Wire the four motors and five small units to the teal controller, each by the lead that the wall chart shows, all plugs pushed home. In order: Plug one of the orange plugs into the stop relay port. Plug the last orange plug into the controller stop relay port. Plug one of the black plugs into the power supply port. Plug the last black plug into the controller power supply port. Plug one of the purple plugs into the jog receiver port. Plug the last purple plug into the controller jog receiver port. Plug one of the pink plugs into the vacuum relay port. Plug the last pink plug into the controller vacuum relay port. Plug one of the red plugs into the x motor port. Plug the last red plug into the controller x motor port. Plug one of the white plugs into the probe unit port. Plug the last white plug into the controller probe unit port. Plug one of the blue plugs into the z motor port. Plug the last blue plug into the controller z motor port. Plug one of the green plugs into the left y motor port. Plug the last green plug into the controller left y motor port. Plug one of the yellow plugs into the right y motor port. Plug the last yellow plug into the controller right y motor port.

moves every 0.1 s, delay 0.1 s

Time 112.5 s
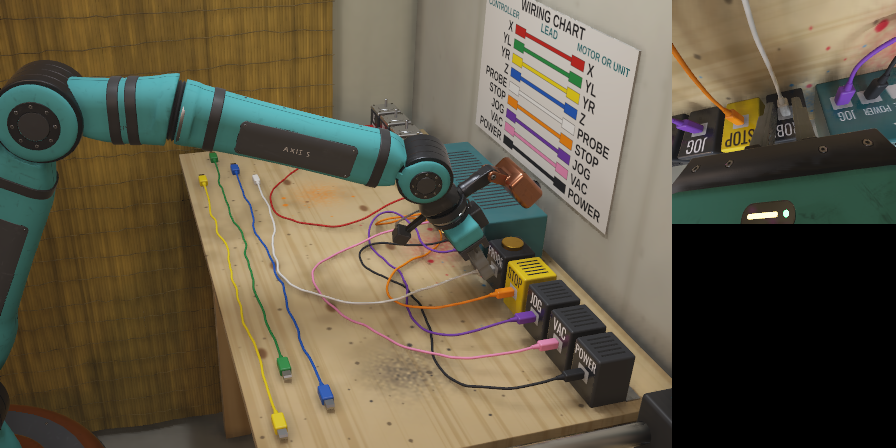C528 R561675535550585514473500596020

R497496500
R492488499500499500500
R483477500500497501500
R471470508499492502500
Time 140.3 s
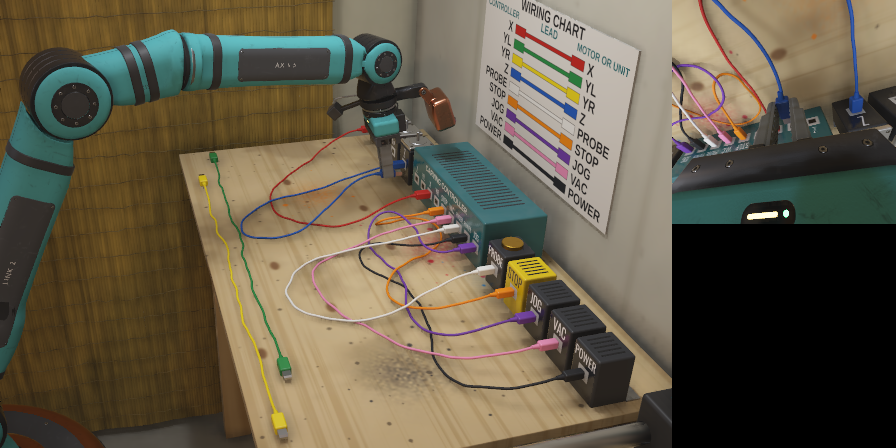C528 R526667614514599502481501598016

R515522514501496500500
R509515505
hold
hold
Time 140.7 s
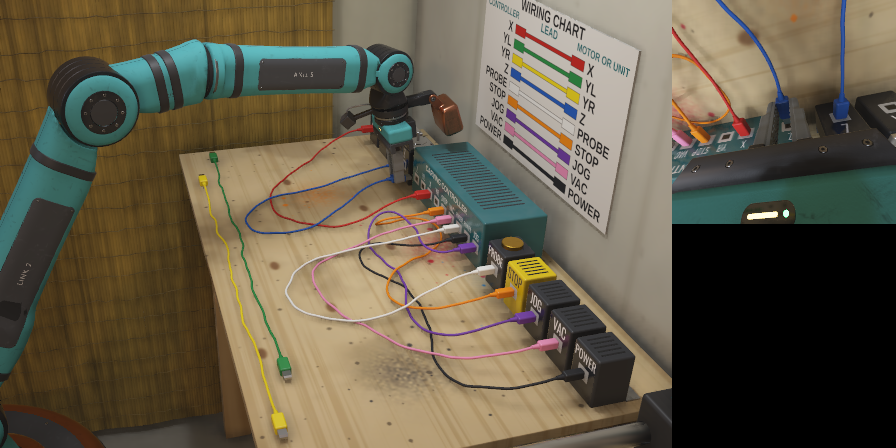C528 R531674622514599503473500596016

R500499499
hold
hold
hold
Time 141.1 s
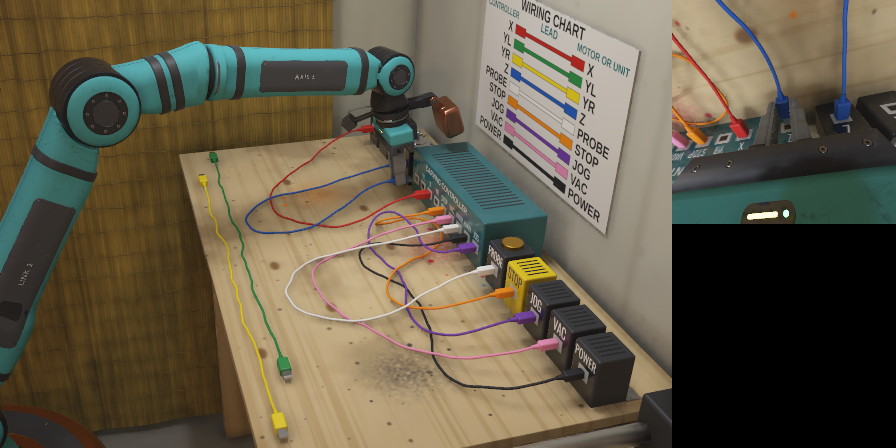C528 R531675622514599504473500596016

R499498498
R499498497
hold
hold
hold
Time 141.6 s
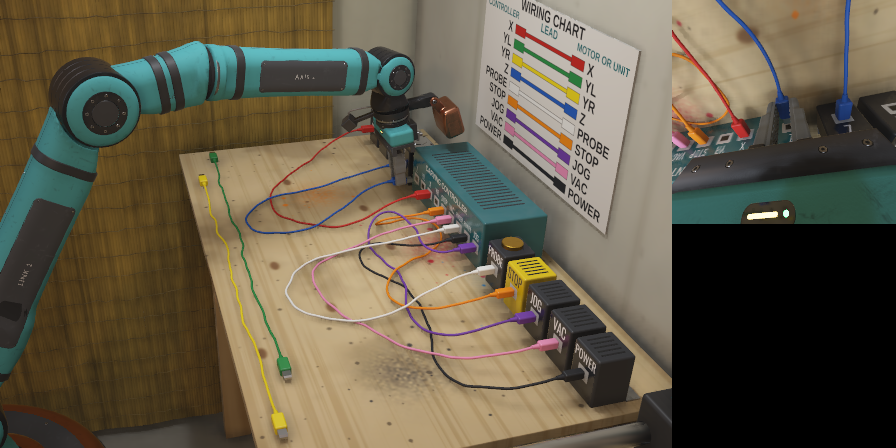C528 R531675621514599504473500596016

R502499500
R505499501
R508499501
R509499501
R510498502
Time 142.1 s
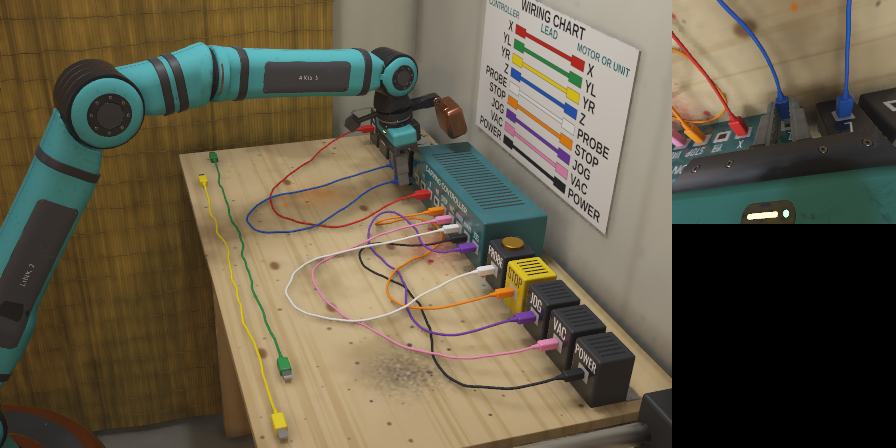C528 R534675622514599503473500596016

R510498502
R511499502
R510499502
R508499501
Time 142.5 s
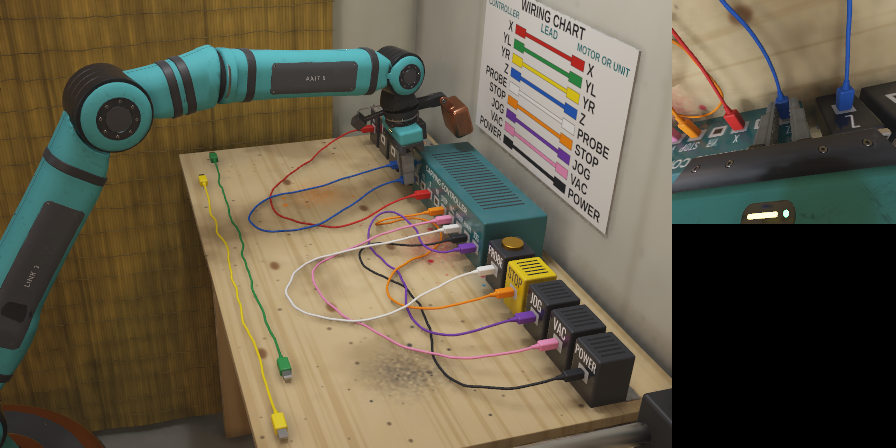C528 R536675623513599503473500596016

hold
R501499499501500498500
R498499498
hold
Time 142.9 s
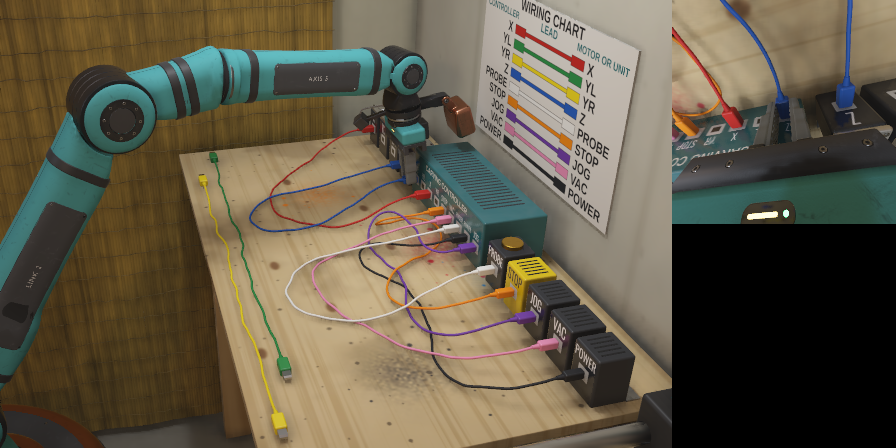C528 R537675623513599504473500596016

hold
hold
R498498498500501500510
R498498498500501500507
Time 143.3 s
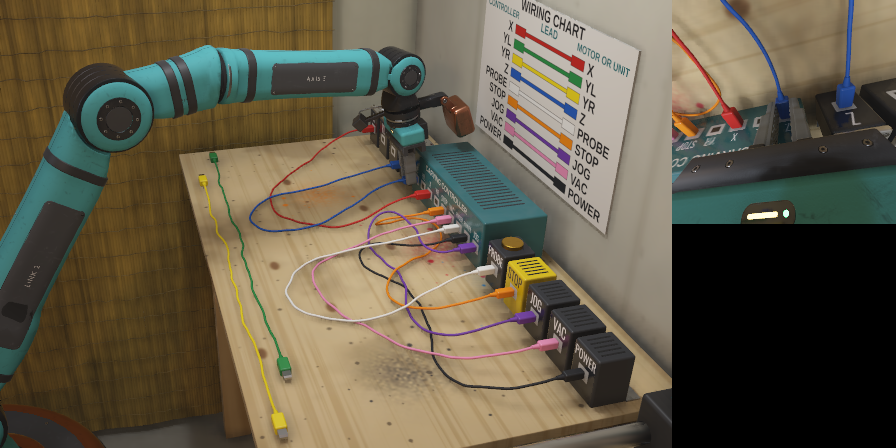C528 R537675623515599504473500596026

R498496499500500500500
R496486499500498500500
R492475500500496499500
R479466503501490497500
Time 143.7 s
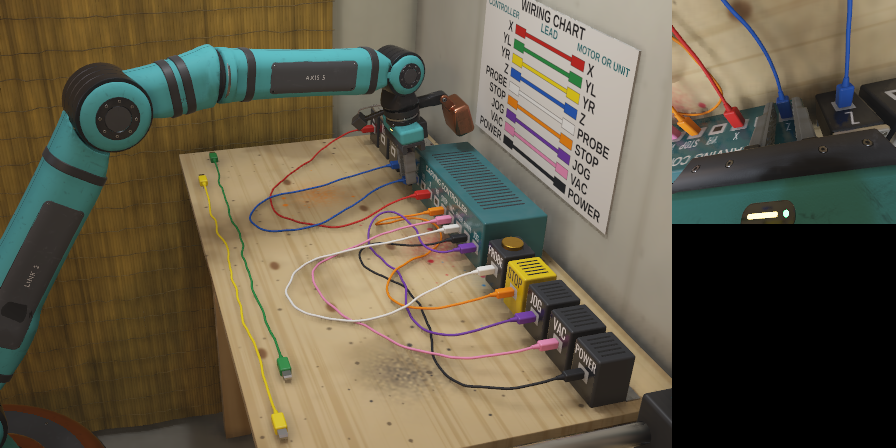C528 R536673623514599504472500596023

R463465508502484495500
R445472514503477494500
R432481520504474493500
R424492523505471493500
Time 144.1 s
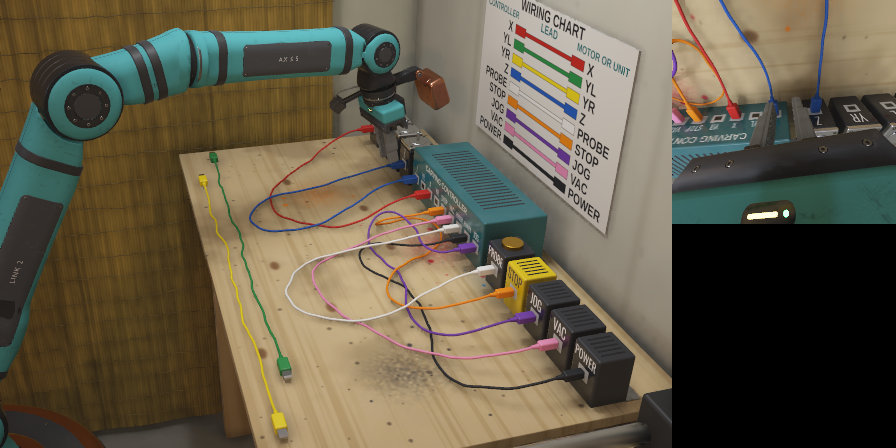C528 R524663626519598509454500589023

R421497524506471493500
R420500525507470493500
R420500525507470494500
R420500526508470495500
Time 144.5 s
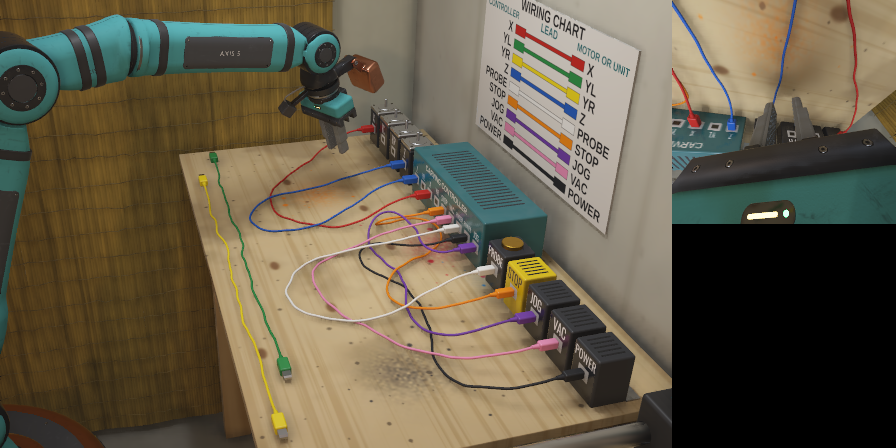C528 R497662635522595522427500568023

R420500525508470496500
R420500525509470496500
R420500525509470497500
R421501525509470498500
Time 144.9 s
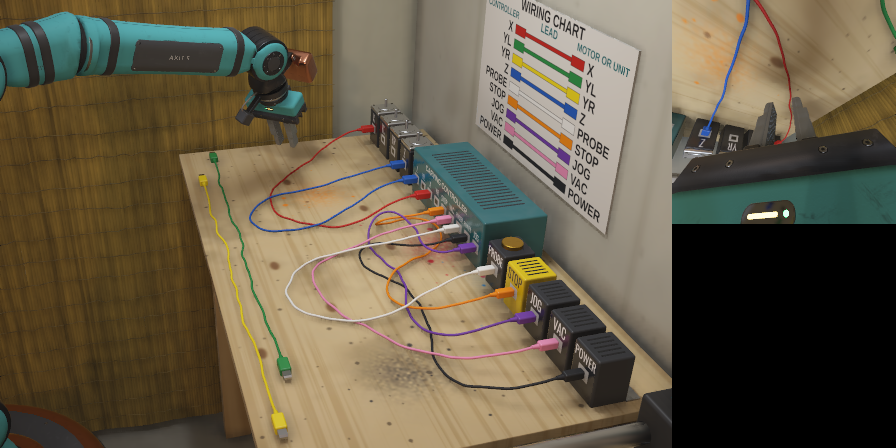C528 R467663644516591539406501535023

R422502526509470499500
R427505526509472500500
R434507526509474501500
R447514526508477501500
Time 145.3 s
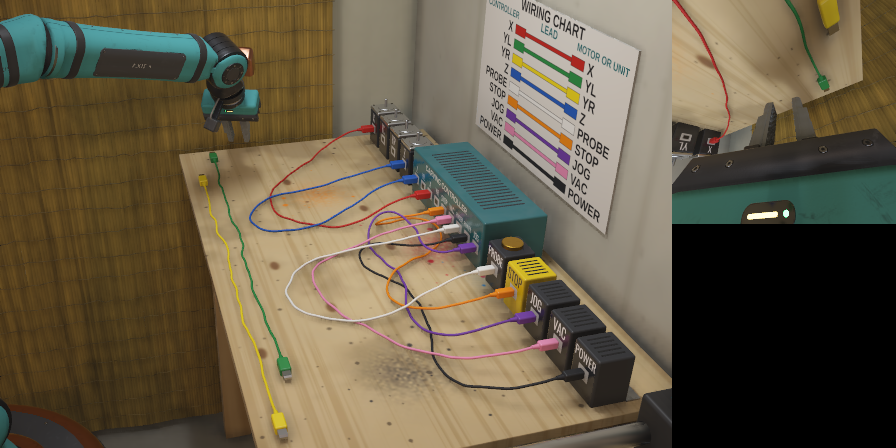C528 R443664653502586551400501503023

R460519526506481502500
R476522522504487502500
R487521518503492502500
R495514511
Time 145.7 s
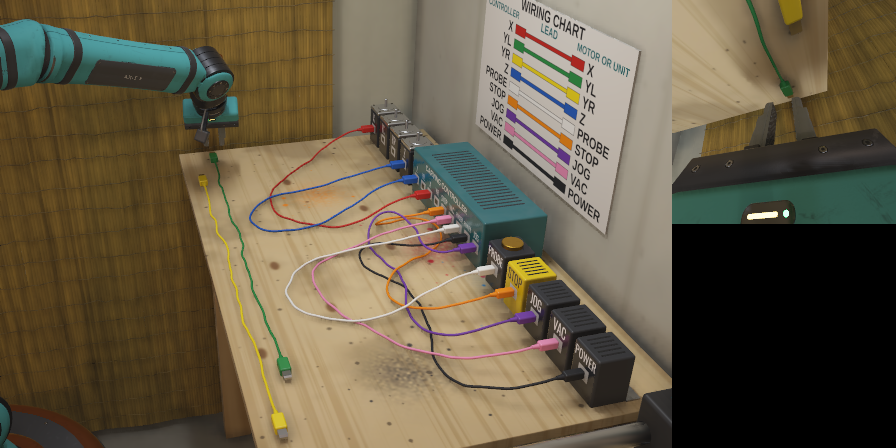C528 R432671661492583555401500484023

R498507505
hold
hold
R500504502500495500500
R500510504500490500500
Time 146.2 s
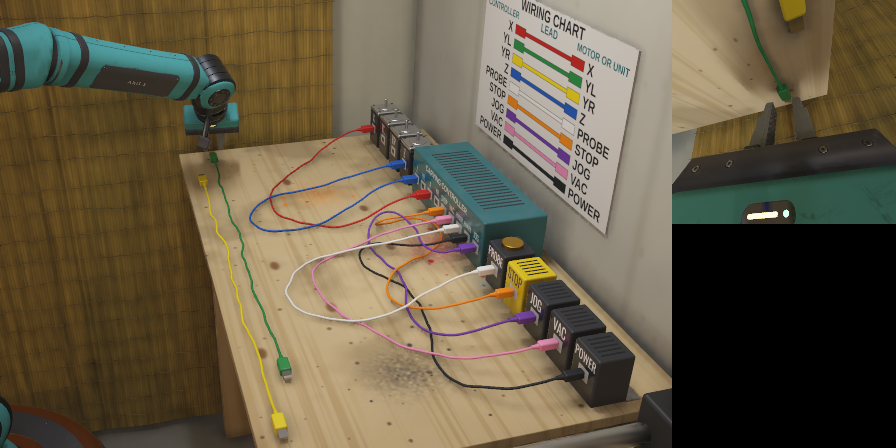C528 R432674663490583556401500483023

R499514506500490500500
R498514507
R496513508
R496513509
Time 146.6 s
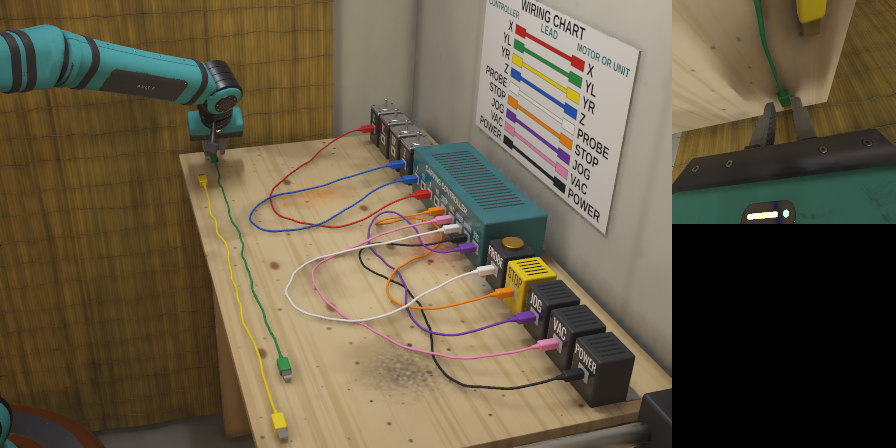C528 R432678665485583554403500474023

R497512508
R498509506
hold
R498501501500500500477
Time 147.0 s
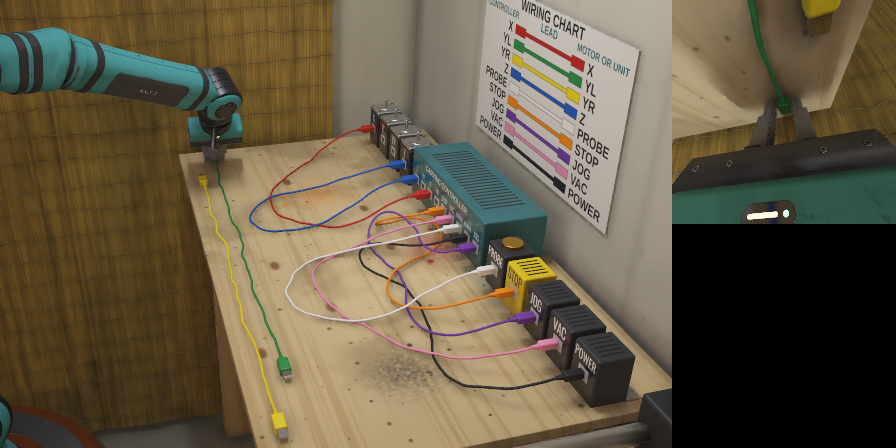C528 R431683668485583554404500474023

hold
R499498499
hold
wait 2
R502489493500502500500
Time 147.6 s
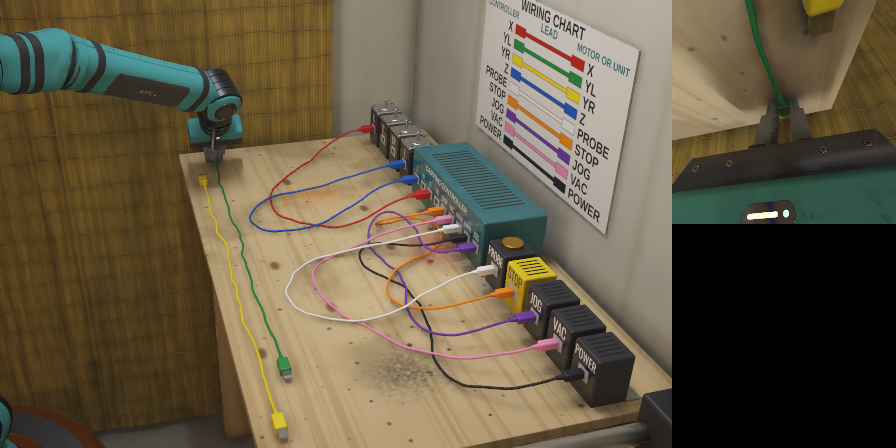C528 R431683668485583554404500474016

R506479487500506499500
R518468482500514499500
R530466482500522499500
R547471489500529500500
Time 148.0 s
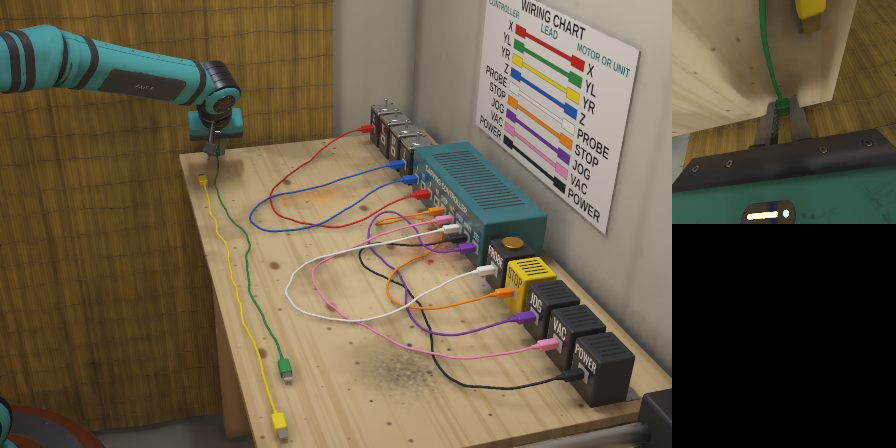C528 R434676664490583555402500483016

R558478496500533500500
R566485504500535499500
R569490507500536499500
R570492509500536498500
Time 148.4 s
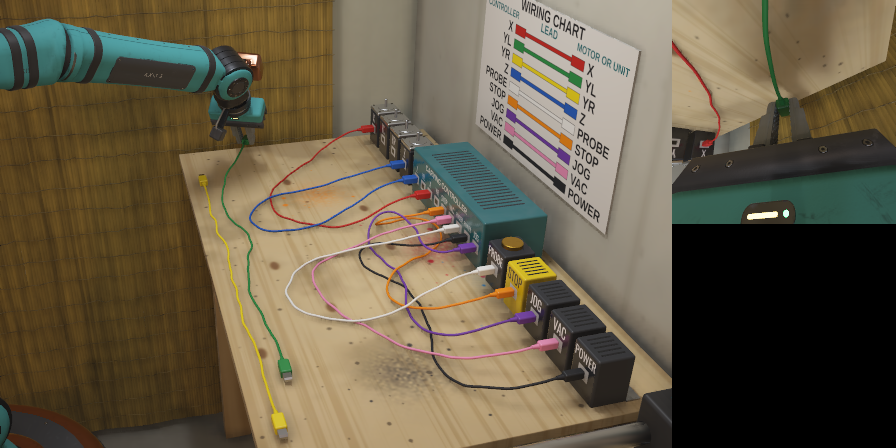C528 R456669664513583554403499525016

R570493509500536498500
R569494510500536498500
R569494510500536499500
R569494510500536499500
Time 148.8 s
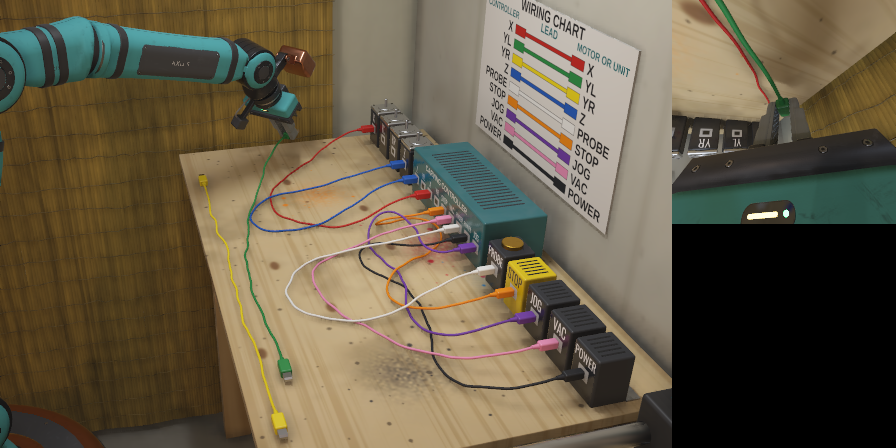C528 R477667666532583545419499558016

R569494510500536499500
R567498510500535498500
R564502509500533498500
R556509509500529498500
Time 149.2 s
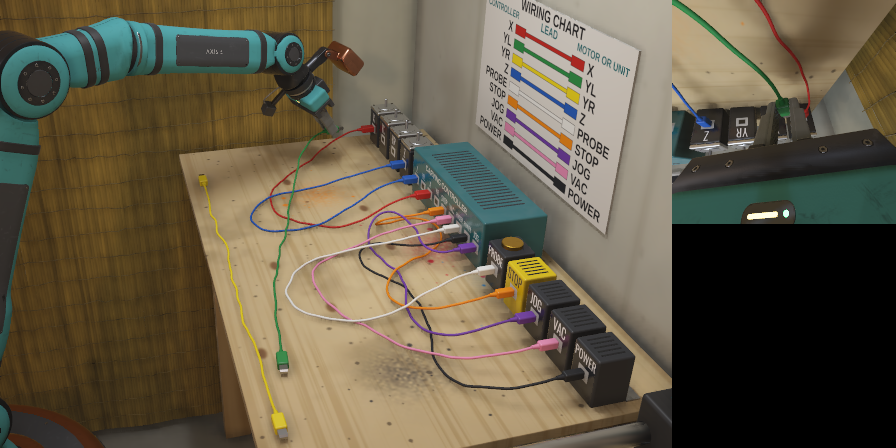C528 R500666670547583529449499586016

R547514507500524499500
R533519506499515499500
R522519504499508499500
R511513502
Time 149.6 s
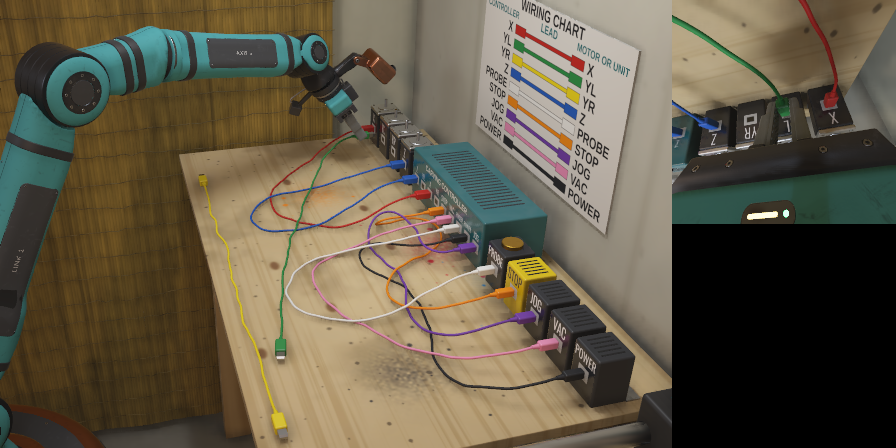C528 R516673673554583515473500596016

R505506500
hold
hold
hold
R502499500
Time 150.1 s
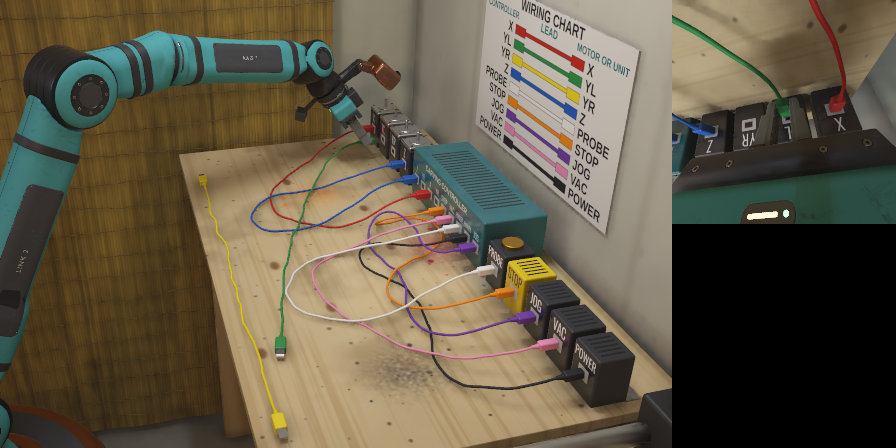C528 R517675673554583514474500596016

R505498502
R507498502
R508498502
R509499502
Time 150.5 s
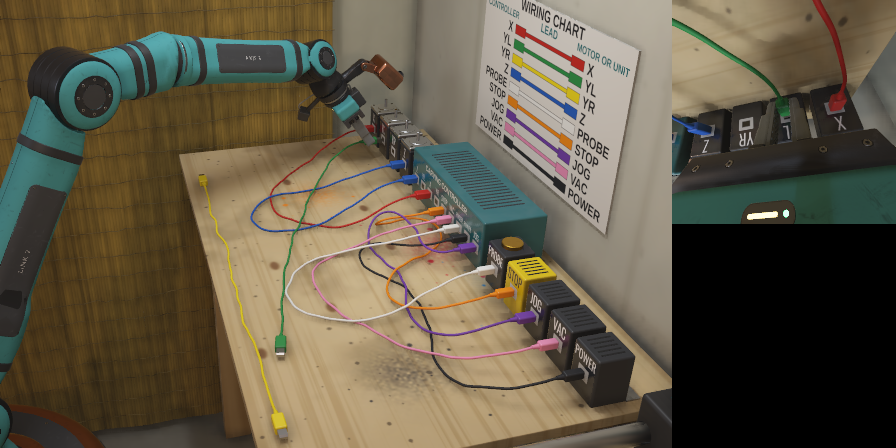C528 R519675674554583514473501596016

R511498502
R511499502
R510499502
R508499501
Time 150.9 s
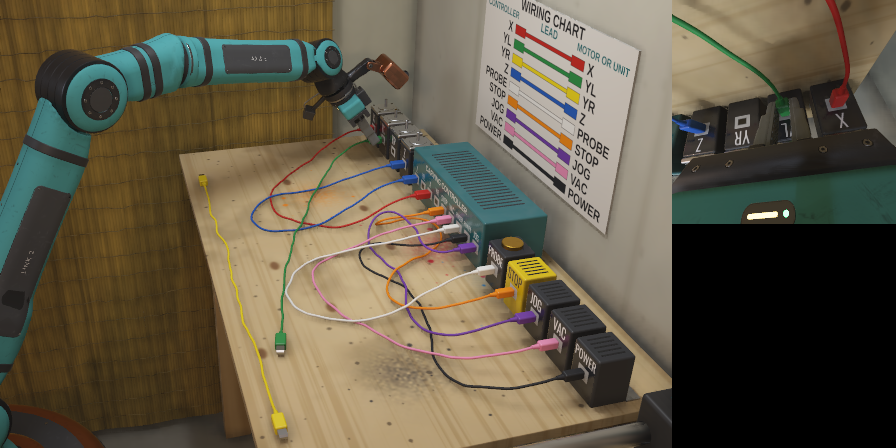C528 R522675675554583514474501596016

R505499501
R501499499
R498499499501500499500
hold
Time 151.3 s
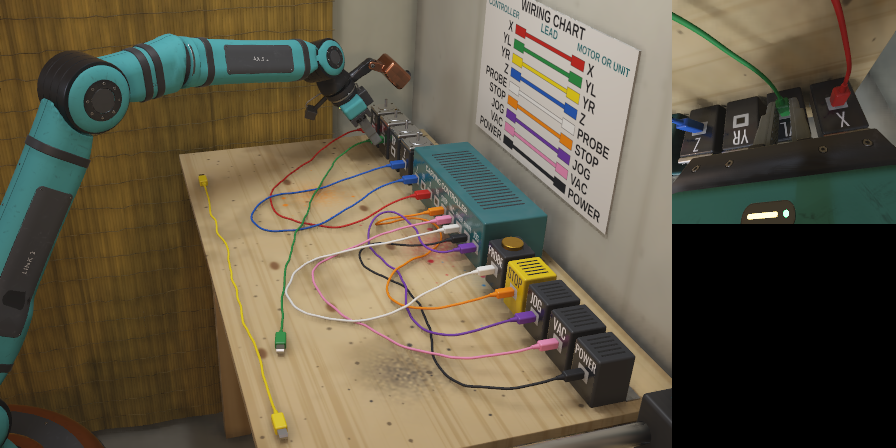C528 R522675675554583514473501596016

R498499498
hold
hold
R498499498500500500510
R498499498500501500507
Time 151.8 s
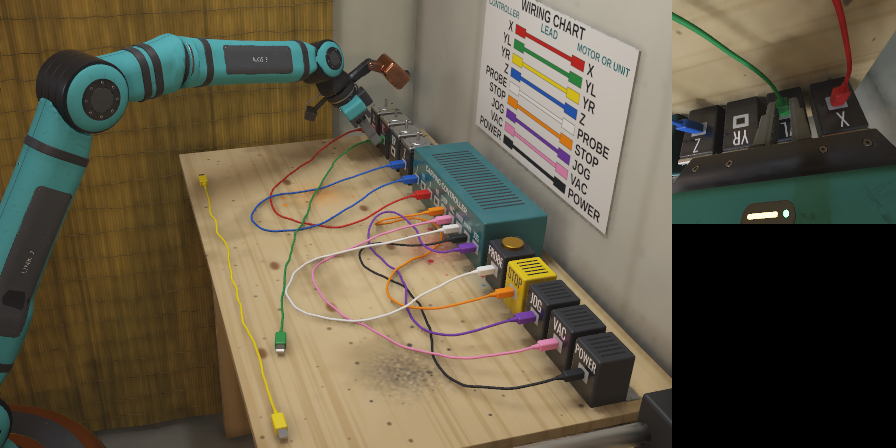C528 R522675675554583515473500596016

hold
hold
R498496499
R493488497
